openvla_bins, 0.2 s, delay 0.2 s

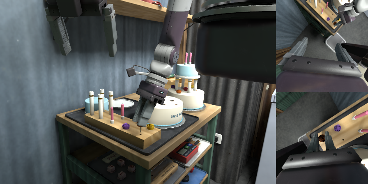R 6 91 597, -37 93 4, -47 -23 85, 23. L -105 -93 399, 5 77 63, 99 5 -13, 94. Base. Camera 323, 2 -97 -25

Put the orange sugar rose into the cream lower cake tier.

128 128 128 128 128 128 55 128 128 128 128 128 128 255 128 128 128
